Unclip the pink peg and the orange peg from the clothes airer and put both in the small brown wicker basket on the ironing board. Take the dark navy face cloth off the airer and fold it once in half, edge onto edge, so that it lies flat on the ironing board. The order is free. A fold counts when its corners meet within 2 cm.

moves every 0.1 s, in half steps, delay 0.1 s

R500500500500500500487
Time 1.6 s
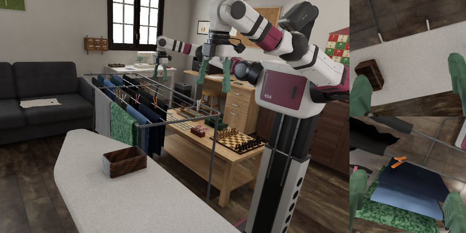C520 R483574610500600500561500421100e543529592 L532542432500600500561500421100e589506436

R500500500500492500500
R498502500502480500463
R496504500502464502500
R494506500504448502460
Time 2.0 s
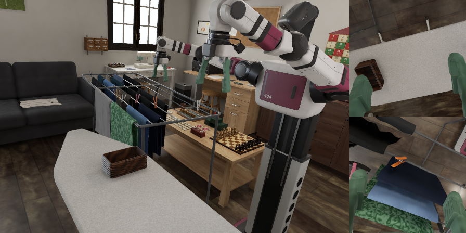C520 R483575610500600501569501428099e542529592 L532542432500600500561500421100e589506436

R492508501504438500460
R492508501504432500460
R490508501506432500465
R492508501506432500500
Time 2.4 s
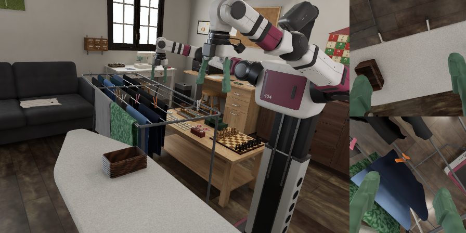C520 R481576610498600504595503469068e542531592 L532542432500600500561500421100e589505436

R492508499506432500500
R492506501506432498500
R492504501506434498500
R492504501506438498500
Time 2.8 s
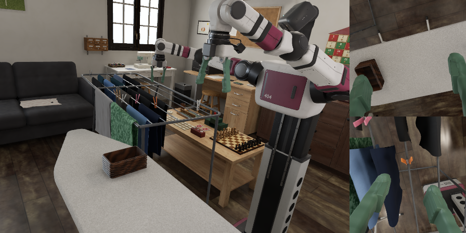C520 R479578611496600506598503521046e541533592 L532542432500600500561500421100e589505436

R494502502506452498500
R496502500504468498500
R500500500502482500500
hold
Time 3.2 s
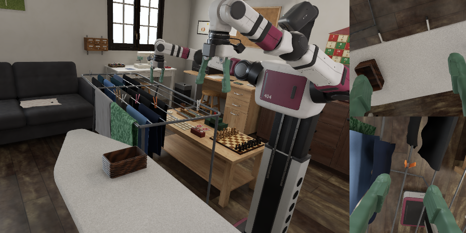C520 R478579611495599509586500551046e541534591 L532542432500600500561500421100e589505436

hold
R500500500500500500500
hold
hold
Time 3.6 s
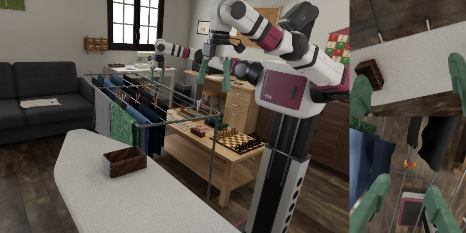C520 R478579611494599509585500553046e541533592 L532542432500600500561500421100e589505436

R500506500 L500506500
R500520500e498520500 L502520500e500520498
R500534498e498538498 L502534500e500538500
R500542498e500544500 L500542500e500546498
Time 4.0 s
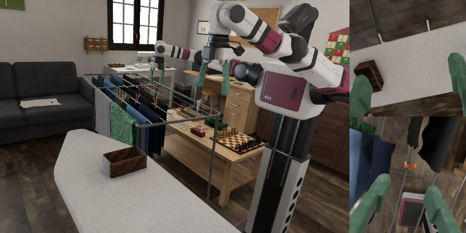C520 R478582611494599509585500553046e541535592 L532545432500600500561500421100e589508436

R500540500e500540500 L500542498e500542500
R500532500e500536500 L502532498e502532502
R502516500 L502514500
hold
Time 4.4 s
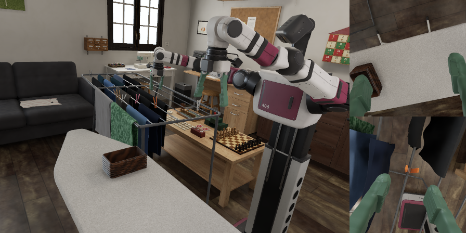C520 R478590611494599509585500553046e541545592 L532553432500600500561500421100e589517436

R502498500 L502500500
hold
hold
R498524506504500502496
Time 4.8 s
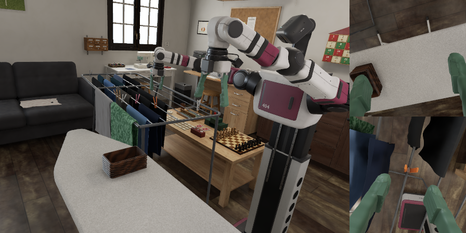C520 R478590611494599509585500553046e541545592 L532553432500600500561500421100e589517436

R499550514506500504493
R499570518508500505500
R497578518508500505493
R495566512
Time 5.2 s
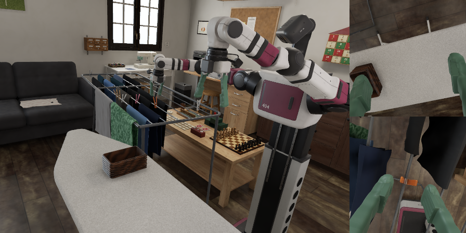C520 R478602614492599514585500552038e543548594 L532553432500600500561500421100e589517436

R496544504
R498522500
hold
R502498500
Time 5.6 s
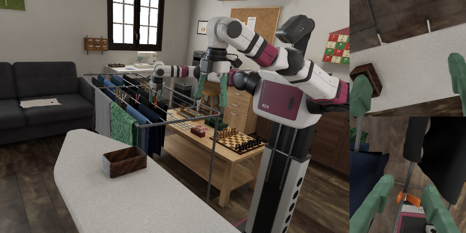C520 R477611615491599515585500553038e543556594 L532553432500600500561500421100e589517436

R502498500500500500462
hold
hold
hold
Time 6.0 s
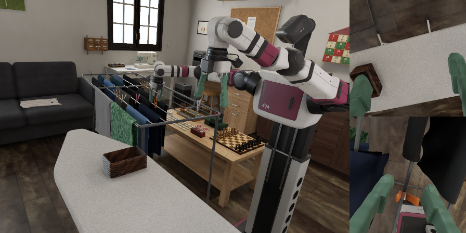C520 R477610615491599515585500553038e543556594 L532553432500600500561500421100e589517436

hold
hold
hold
hold
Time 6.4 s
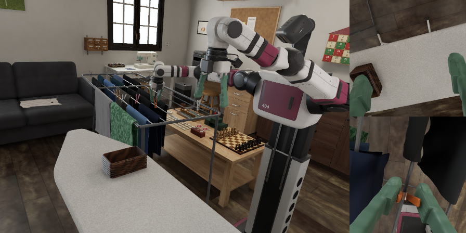C520 R477610615491599515585500553018e543556594 L532553432500600500561500421100e589517436

hold
hold
hold
hold
